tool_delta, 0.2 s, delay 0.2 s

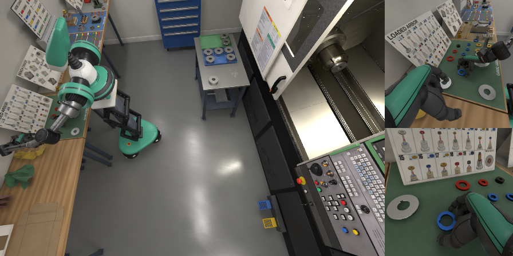R -1278 1346 687, -27 86 -44, -84 1 54, 40, tips 15 9 124, 15 84 125, 6 44 74, -10 41 66, -21 39 60. L -1241 1147 467, 37 87 33, 68 -1 -74, 46, tips 15 -5 125, 15 -89 126, 6 -44 74, -10 -41 66, -22 -39 60. Base. Camera 1361, -2 90 43, 100 2 0

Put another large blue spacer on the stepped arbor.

R502500498500500500493t500505500i500495500m500500499r500500500l500500500 L500500500500500500501t500500500i500500500m500500500r500500499l500500500
